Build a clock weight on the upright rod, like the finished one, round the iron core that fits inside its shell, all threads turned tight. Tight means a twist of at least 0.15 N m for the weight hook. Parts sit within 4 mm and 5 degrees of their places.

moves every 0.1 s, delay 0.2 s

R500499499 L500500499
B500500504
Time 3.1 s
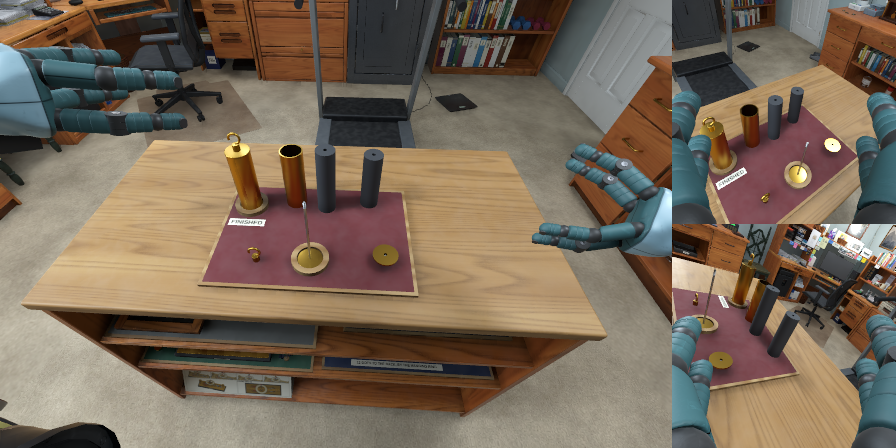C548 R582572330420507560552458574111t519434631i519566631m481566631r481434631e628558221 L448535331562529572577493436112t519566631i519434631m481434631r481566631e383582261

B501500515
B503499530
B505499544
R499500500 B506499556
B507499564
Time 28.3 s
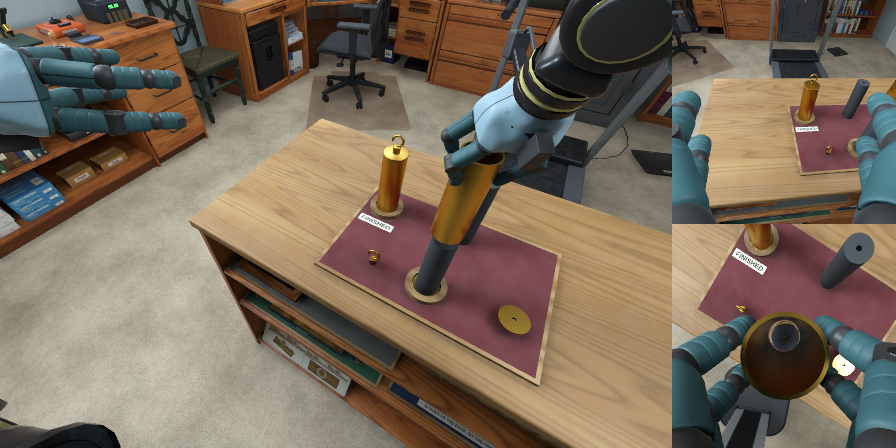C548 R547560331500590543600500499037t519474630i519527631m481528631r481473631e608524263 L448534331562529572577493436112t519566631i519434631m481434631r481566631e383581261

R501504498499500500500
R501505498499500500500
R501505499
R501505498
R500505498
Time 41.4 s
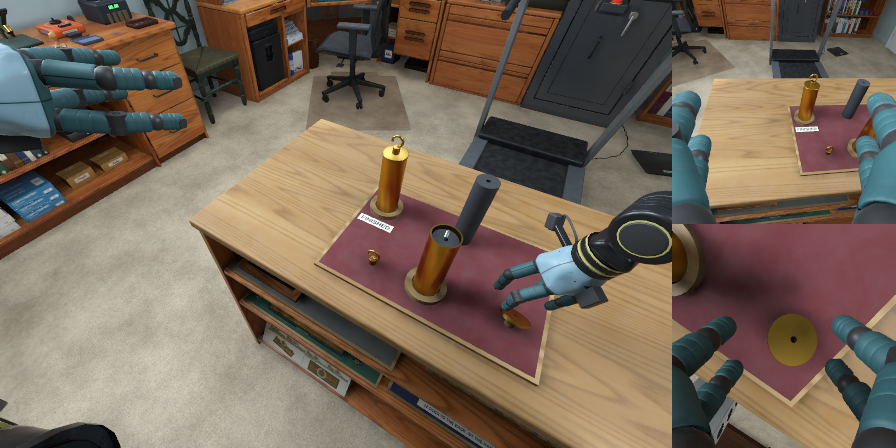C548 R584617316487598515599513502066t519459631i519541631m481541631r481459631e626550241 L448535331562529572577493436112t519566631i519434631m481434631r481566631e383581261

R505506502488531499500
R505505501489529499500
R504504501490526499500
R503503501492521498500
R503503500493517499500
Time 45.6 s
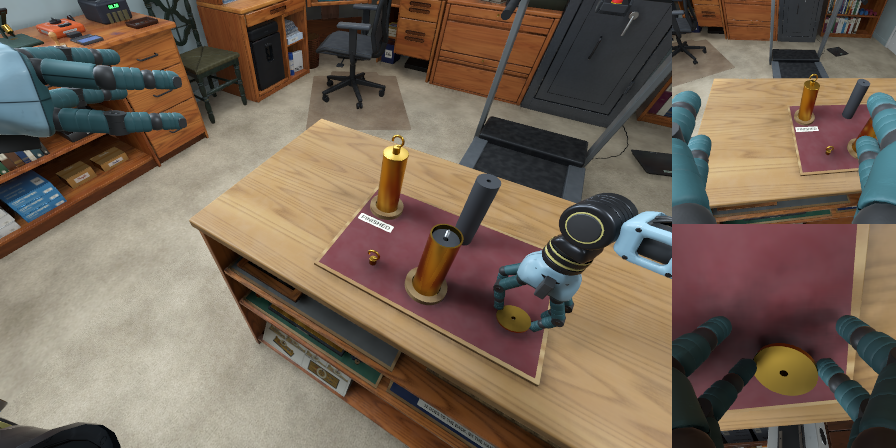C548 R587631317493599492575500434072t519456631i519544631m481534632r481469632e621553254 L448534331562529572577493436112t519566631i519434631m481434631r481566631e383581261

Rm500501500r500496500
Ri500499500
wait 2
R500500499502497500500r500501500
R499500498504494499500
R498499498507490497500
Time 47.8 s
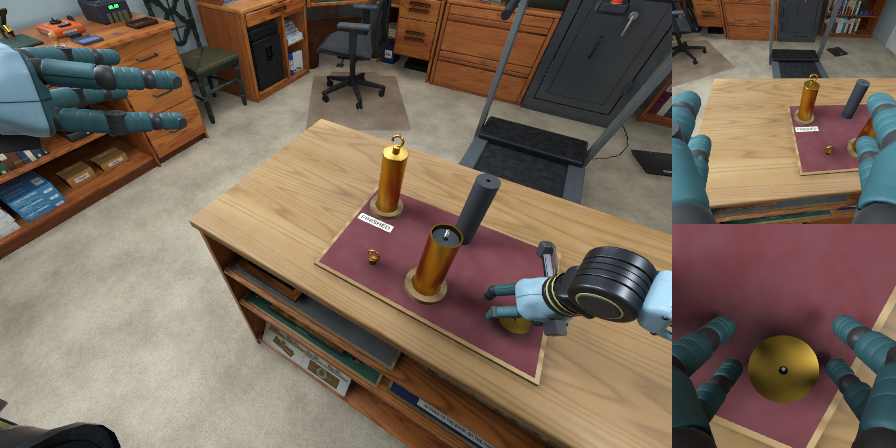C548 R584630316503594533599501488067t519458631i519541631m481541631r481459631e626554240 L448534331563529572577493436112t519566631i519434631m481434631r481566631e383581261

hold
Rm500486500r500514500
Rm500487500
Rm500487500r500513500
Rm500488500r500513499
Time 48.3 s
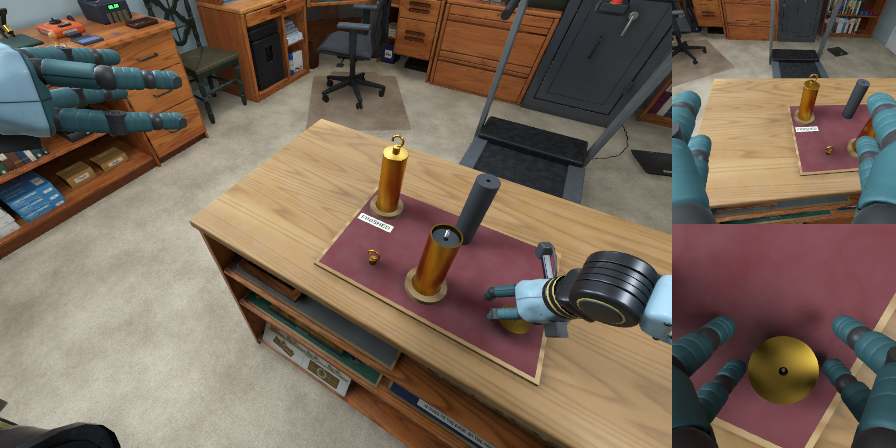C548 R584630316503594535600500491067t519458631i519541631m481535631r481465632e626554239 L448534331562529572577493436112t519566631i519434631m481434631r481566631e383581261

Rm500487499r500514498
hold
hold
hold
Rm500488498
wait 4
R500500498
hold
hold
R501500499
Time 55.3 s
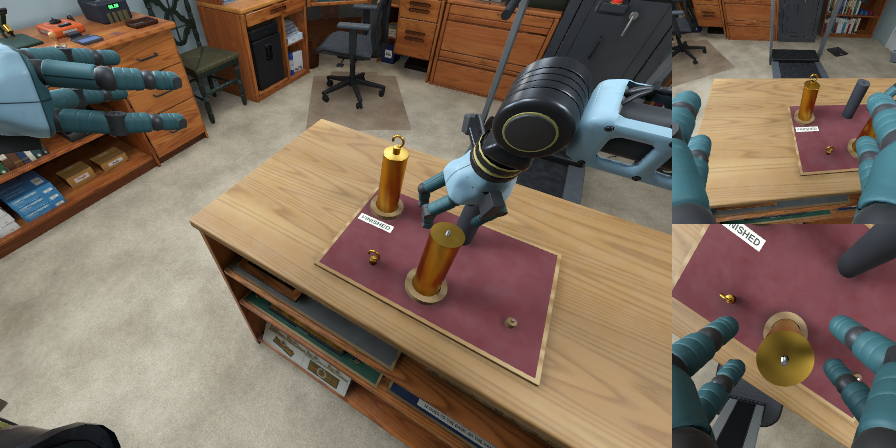C548 R547586336497595532600501505062t519461631i519540631m481539631r481461631e608535269 L448535331562529572577493436112t519566631i519434631m481434631r481566631e384581261

R501476499496488498500t500512500i500488500m500488500r500512500
R500472500496486497500t500512500i500488500m500488500r500512500
R500469500495483496500t500503499i500495499m500494499r500506499
R499469501495482496500t500514496i500478493m500478493r500522493
R495479501494481496500t500504500i500495500m500495500r500505500
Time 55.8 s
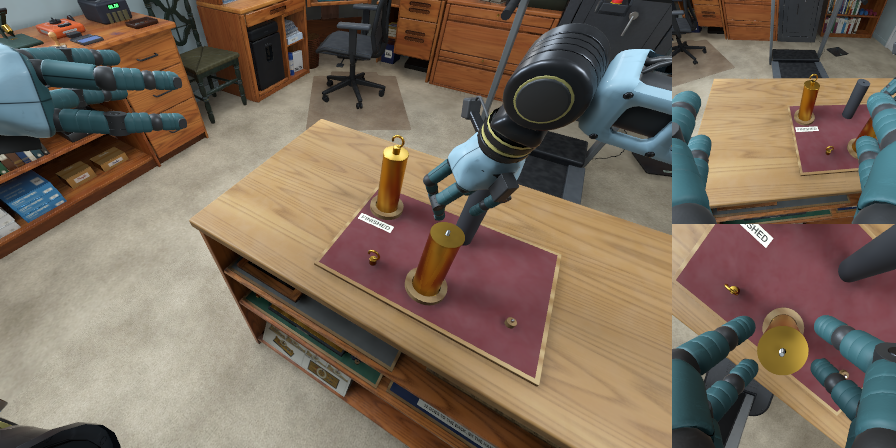C548 R547579336495596528598500517037t519474631i519527631m481527632r481473632e607533270 L448535331562529572577493436112t519566631i519434631m481434631r481566631e383581261

R491492503494480497500i500497500m500496500r500504500
R485513506494480496500t500512496i500483493m500482493r500518493e482502516
R480531508494481496500t500499500i500503501m500503501r500496501e479508519
R477544510495482496500t500496501
R475551510495483497500t500492503i500511504m500512504
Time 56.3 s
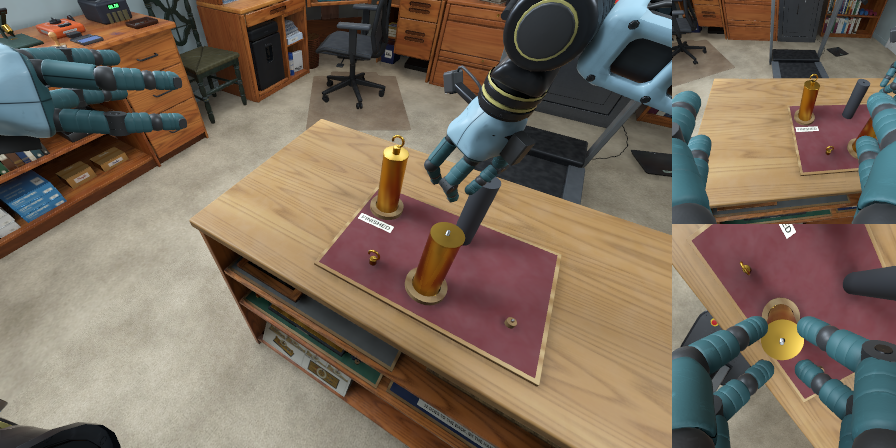C548 R544573337494598518589497546013t519484630i519514629m481513629r481488629e601531274 L448535331562529572577493436112t519566631i519434631m481434631r481566631e384581261

R475553510495484498500
R475554509496484498500
R475555509496484497500
R475554509496484497500e466525518
R477549509497485497500e466523515
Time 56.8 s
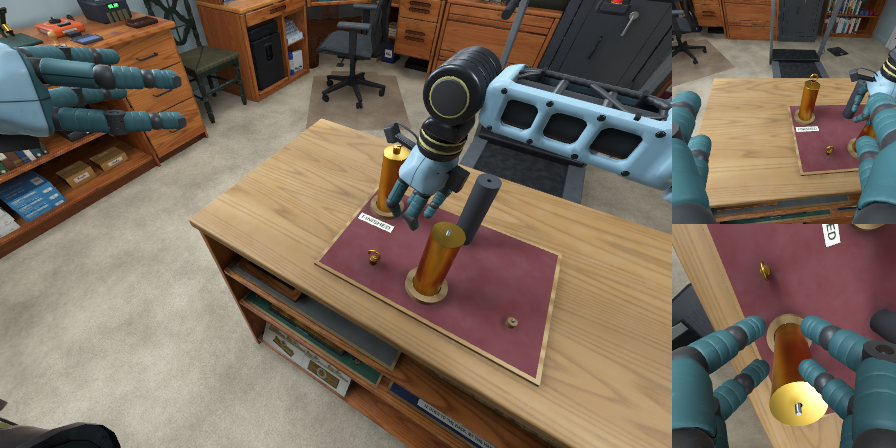C548 R533594342496600507574498568023t519480631i519520631m481520631r481480631e590539284 L448534331562529572577493437112t519566631i519434631m481434631r481566631e384581261

R480543507497487498500e469521511
R485534505498490499500e475519508
R489526504499493499500e480515506
R494515502500496500500
R497507500500498500500
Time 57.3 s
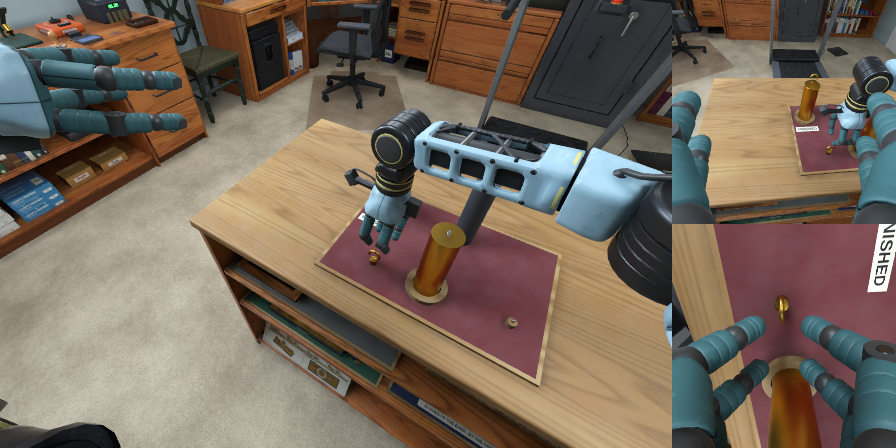C548 R524616346499600500557500582024t519480631i519520631m481520631r481480631e576550290 L449535331562529572577493436112t519566631i519434631m481434631r481566631e384581261

hold
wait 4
R502499499
hold
hold
hold
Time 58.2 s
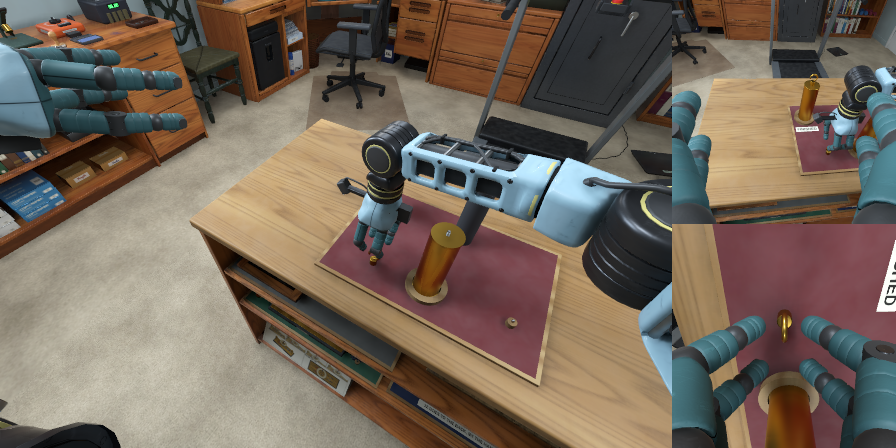C548 R522619347500600500554501584024t519480631i519520631m481520631r481480631e573552291 L449535331563529572577493436112t519566631i519434631m481434631r481566631e384581261

R500507498t500505500i500496500m500495500r500504500
R500515498
R500520499t500505500i500496500m500495500r500504500
R500521499501500500500t500505500i500496500m500495500r500504500
R501517499t500505500i500496500m500495500r500504500
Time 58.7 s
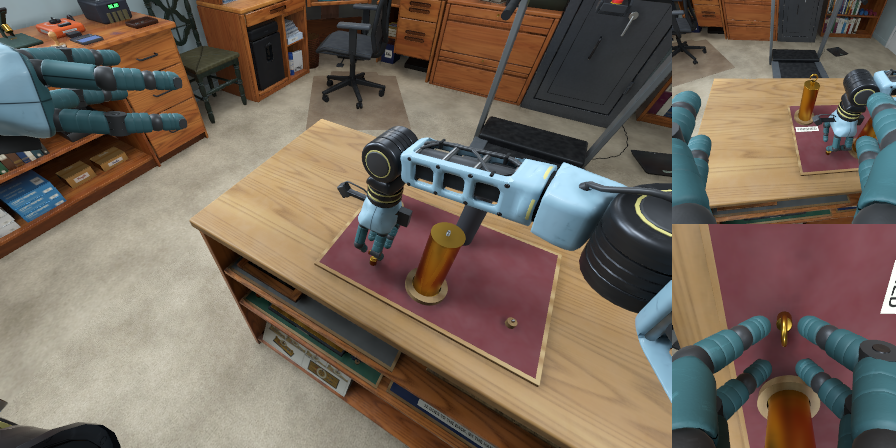C548 R522623347500600499554501584016t519484631i519517631m481516631r481483631e573553291 L449535331562529572577493436112t519566631i519434631m481434631r481566631e384581261

R501513498t500505500i500496500m500495500r500504500
Rt500505500i500496500m500495500r500504500
Rt500505500i500496500m500495500r500504500
R501500499t500505500i500496500m500495500r500504500
Ri500496500m500496500r500504500
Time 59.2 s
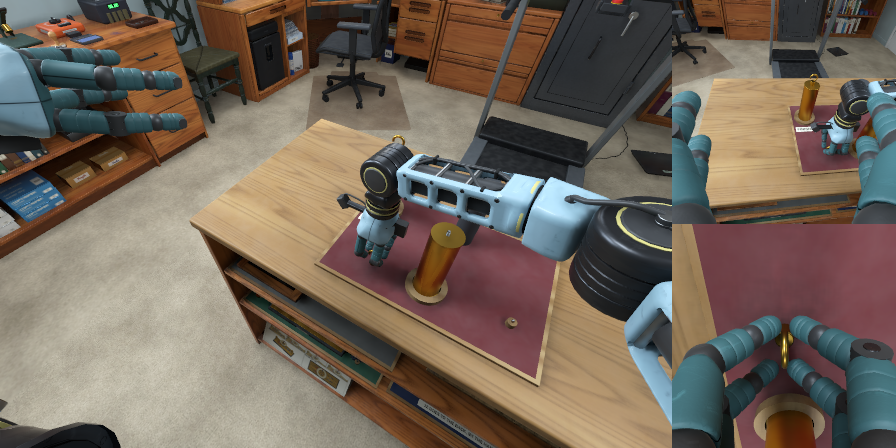C548 R522629347500600500554500584003t519491631i519511631m481509631r481489631e572557291 L449535331562529572577493436112t519566631i519434631m481434631r481566631e384581261

Ri500496500m500497500r500504500
Ri500498500r500505500
Rt500503499i500497499m500495498r500503499
Rt500505497i500494497m500492496r500505497
hold
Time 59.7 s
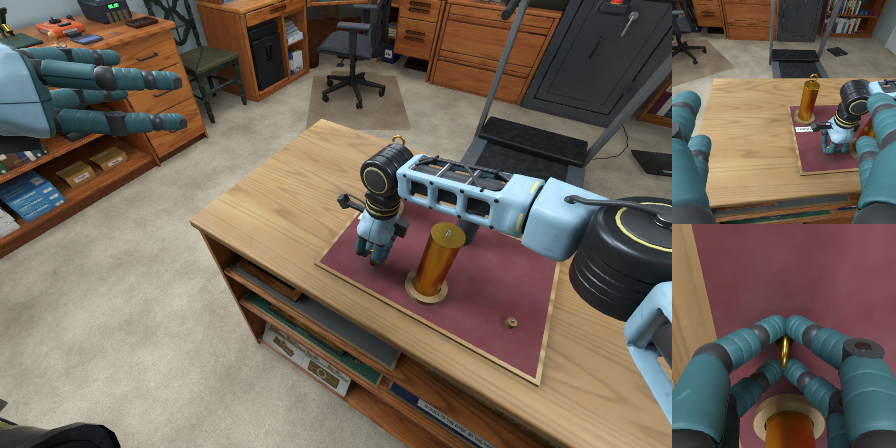C548 R522629347500600500554500584000t519495631i519508631m481506632r481493631e572557291 L449535331563529572577493436112t519566631i519434631m481434631r481566631e384581261

Rt500504498m500494497
Rr500505498
Rm500496498
R501494499
R501487499
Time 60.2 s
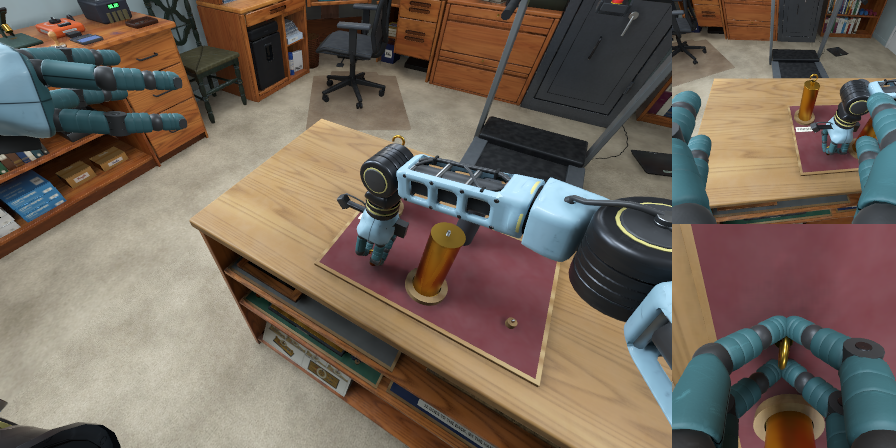C548 R522629347500600500554500584000t519497630i519507631m481504630r481493631e572557291 L449535331562529572577493436112t519566631i519434631m481434631r481566631e384581261

R501477499
R500470499500496500500e501483501
R500466498500478500500
R500465498500458500500
R501464499500444500500
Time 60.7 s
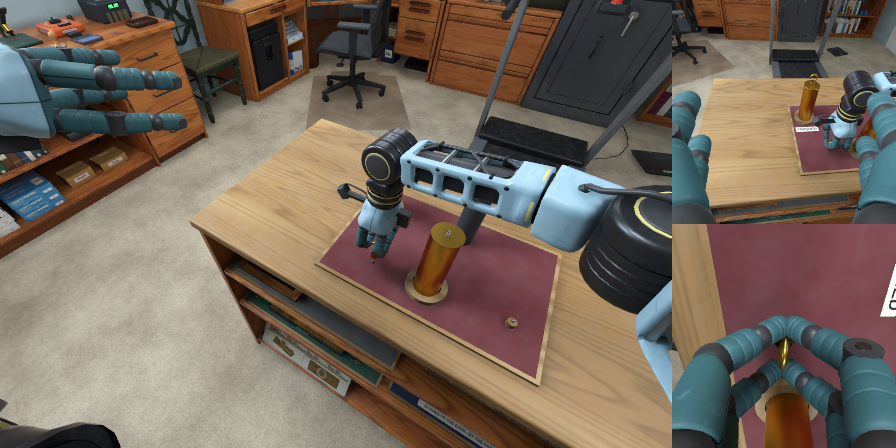C548 R522621347500600500551500586000t519497630i519507631m481504630r481493631e573554291 L449535331563529572577493436112t519566631i519434631m481434631r481566631e384581261

R501463499499439500500
R502461499499438500500e498482499
R502460498500437500500
R505459496500437500500t499502499r500506497
R509461493500437500500
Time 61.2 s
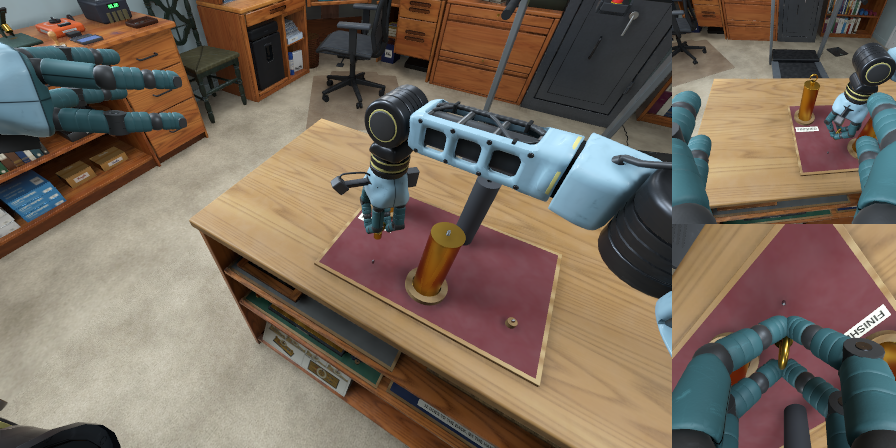C548 R522605347500600500469500595000t519497630i519507631m481504630r481493631e574547290 L449534331563529572577493436112t519566631i519434631m481434631r481566631e384581261

R514464491500437499500
R518467489500437500500e515487494
R523471486500437500500e521489492
R528476483499437500500e526490489
R530481482499438499500
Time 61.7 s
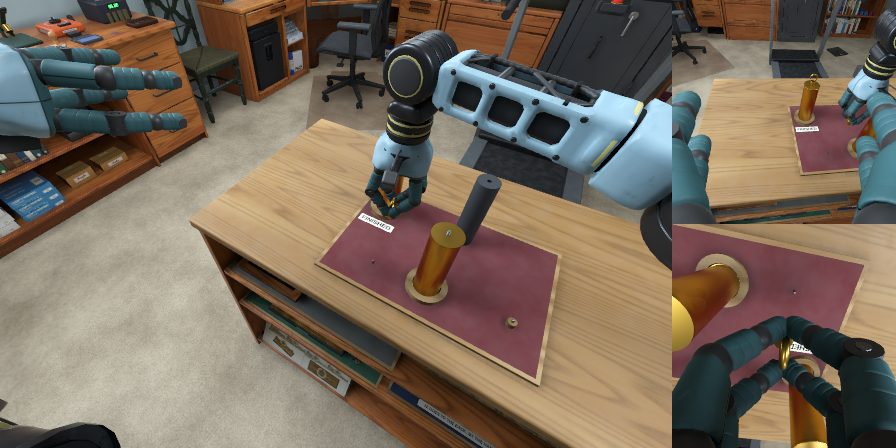C548 R527588344500600500404500528000t519496630i519507631m481504630r481493630e579540288 L449535331563529572577493436112t519566631i519434631m481434631r481566631e384581261

R531486481499438499500
R530489482500437500500
R529492483500437500500
R525494485500437500500e522503488
R521497486499437499500e518503489
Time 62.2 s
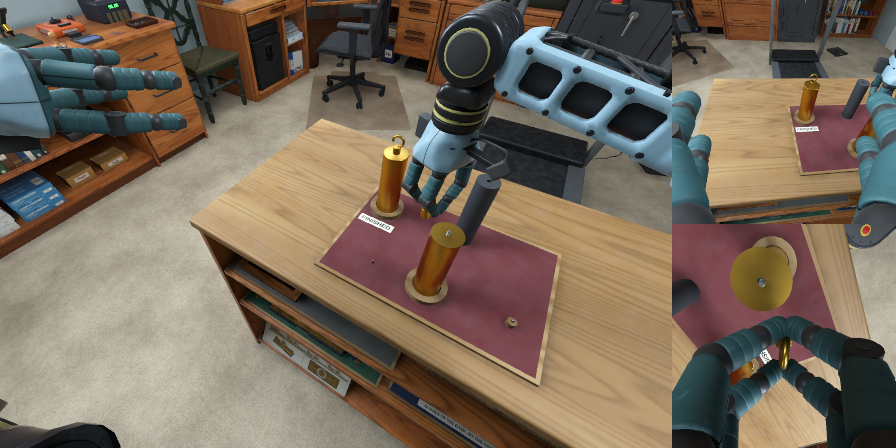C548 R539581336500600500422500437000t519496630i519507631m481504630r481493630e591538283 L448535331563529572577493436112t519566631i519434631m481434631r481566631e384581261

R516500489499437499500e512501492
R511503492499437500500
R506506495500437500500
R503508497500441500500
R502506498500459500500
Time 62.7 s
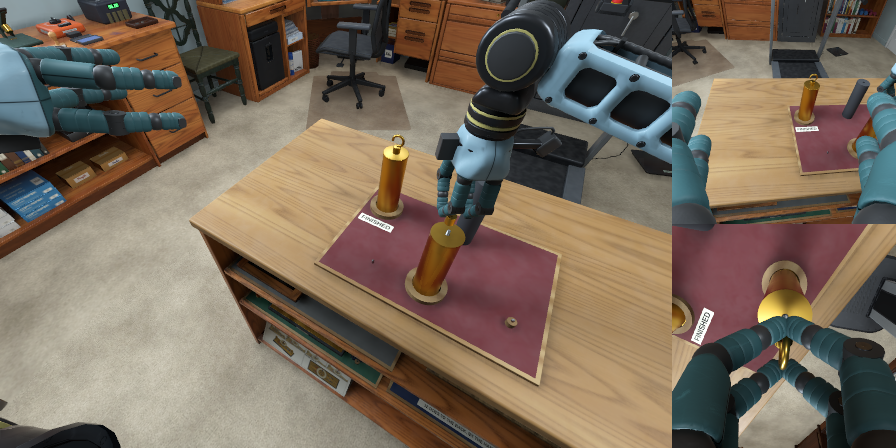C548 R547580332500600500508500400000t519496630i519507631m481504630r481493630e599539278 L448534331563529572577493436112t519566631i519434631m481434631r481566631e384581261

R501503499
R501500499500494500500
hold
hold
R501501498501493500500
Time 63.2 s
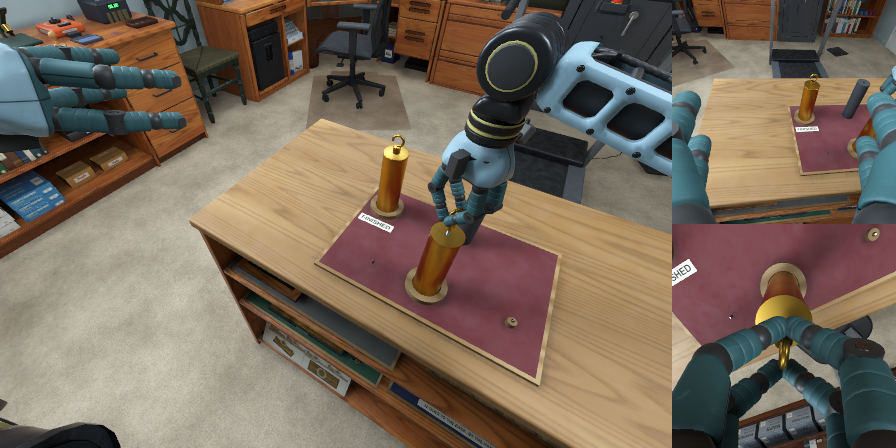C548 R547582331500600500552499414000t519496630i519507631m481504630r481493630e600542278 L448534331562529572577493436112t519566631i519434631m481434631r481566631e383581261

R501503498501486501500i500494497r500505498
R501504498500485501500e502501499
R502504498500489500500e501499499
R502504498
R501503499
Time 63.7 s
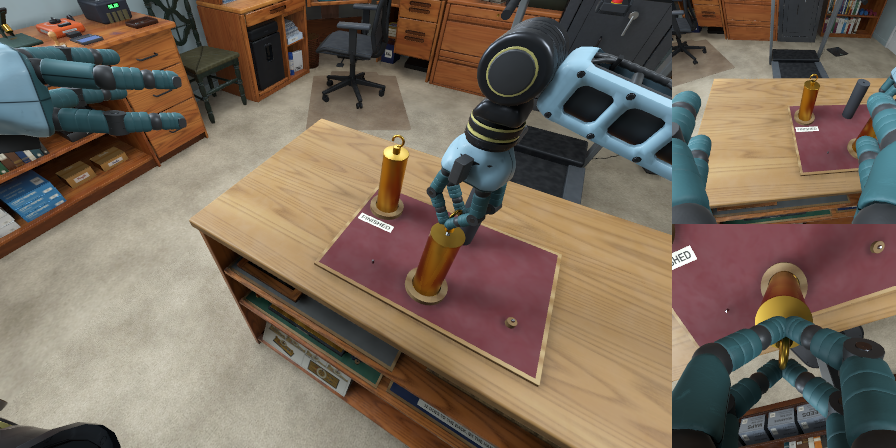C548 R547584331500600500563500422000t519496630i519507630m481504630r481493630e601543278 L448535331562529572577493436112t519566631i519434631m481434631r481566631e384582261

R500501499
hold
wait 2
R501502499500500501500
R501504499500502501500
R501504499500512501500
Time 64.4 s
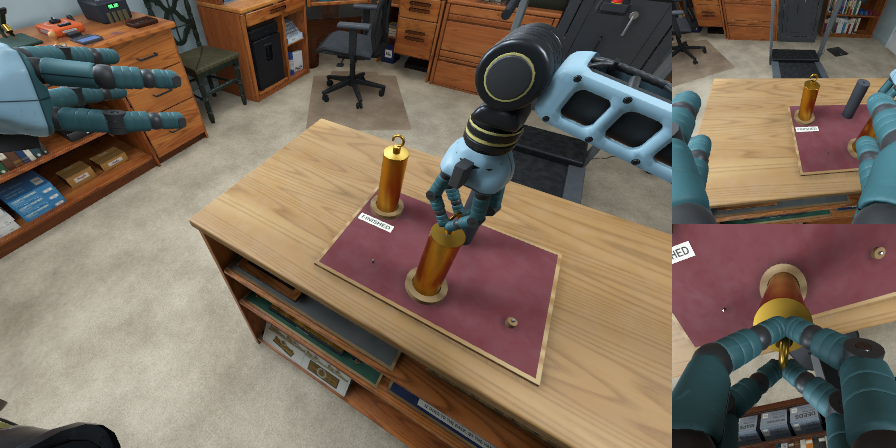C548 R548585331500600500565500424000t519496630i519507630m481504630r481493630e601543278 L448534331562529572577493436112t519566631i519434631m481434631r481566631e383581261

R501502498500525500500
R501500498500544500500
R500500499500559500500e499496500
R500500499500568500500
R500500499500571500500
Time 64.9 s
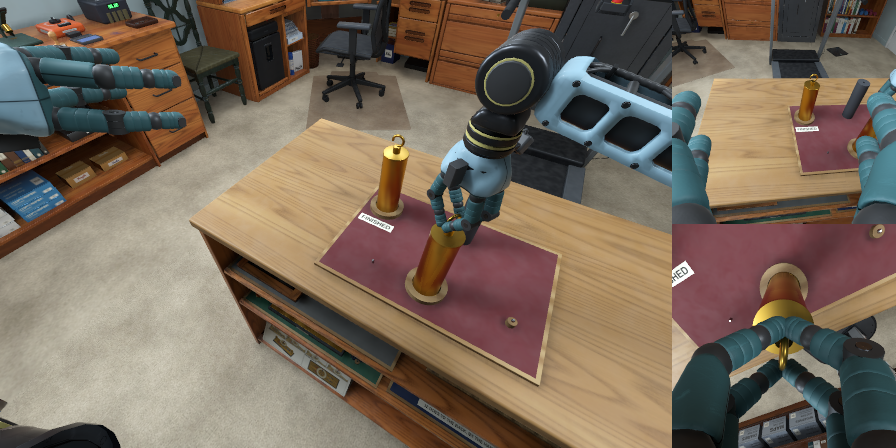C548 R548586331500600500543500410000t519496630i519506630m481504631r481493630e601543277 L448534331563529572577493436112t519566631i519434631m481434631r481566631e383581261

R500500499500572501500
R500500500500573501500e499495500
R501500500499573501500
R501500500499573500500
R501500500499572500500
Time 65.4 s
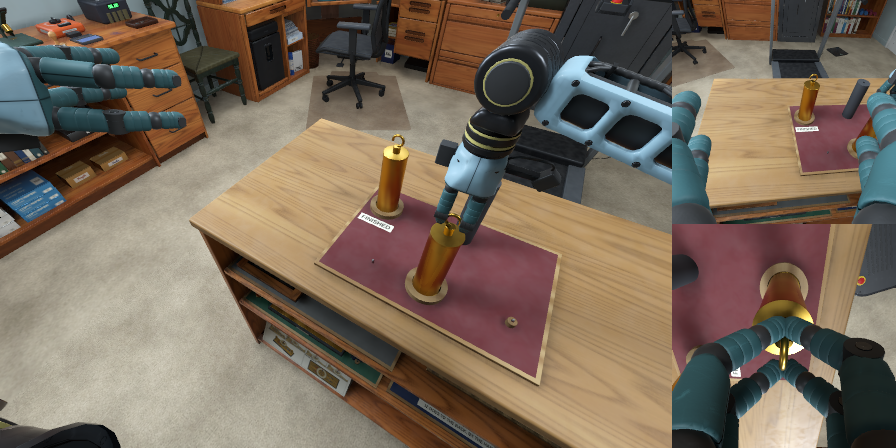C548 R547586331500600501441500419000t519496630i519506630m481504631r481493630e601542277 L448534331562529572577493436112t519566631i519434631m481434631r481566631e383581261

R501500500500572500500e499496500
R501500500500573500500
R501500499500573500500
R501500500500573501500e500495499
R502500500500572501500i500496499
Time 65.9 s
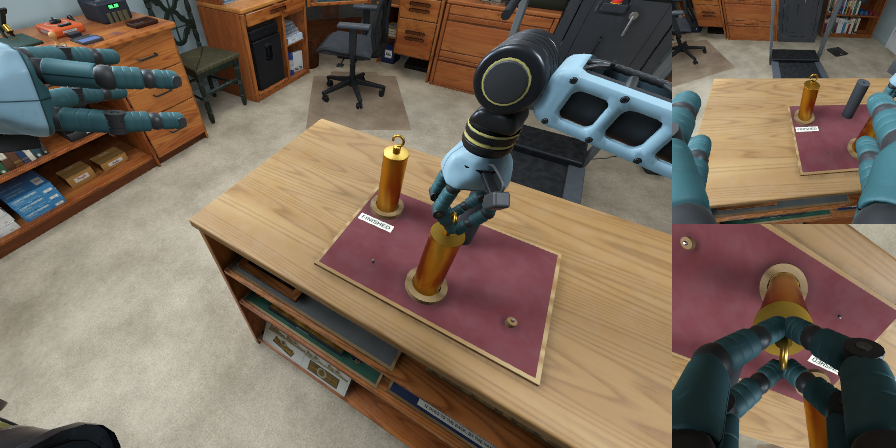C548 R547586332500600500402500517000t519496630i519506630m481504631r481494630e601540277 L448534331563529572577493436112t519566631i519434631m481434631r481566631e384581261

R502500500500572500500
R502500499500573500500e500495499
R502500499500573500500
R502500499500573500500e500493498
R502501499500572500500
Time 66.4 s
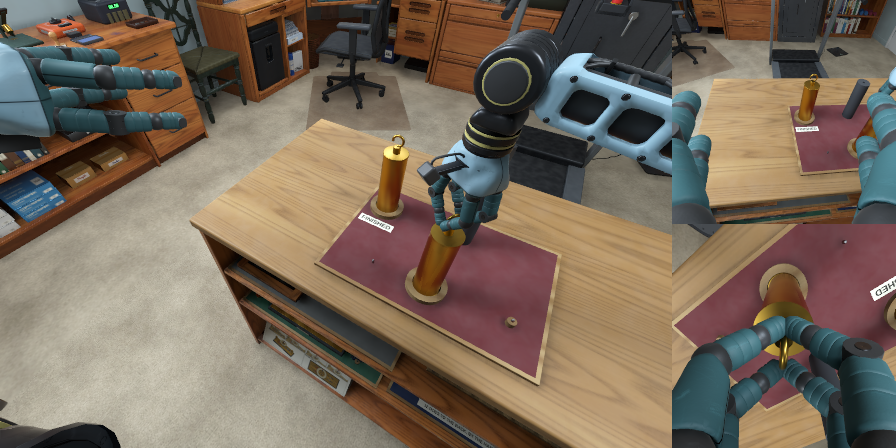C548 R548586332500600500472500596000t519496631i519506630m481504630r481493630e601538277 L448534331562529572577493436112t519566631i519434631m481434631r481566631e384581261

R502500498500572500500
R502501498500573500500e500493498
R502500498500573500500
R502500498500573500500
R501500498500572500500e499494499
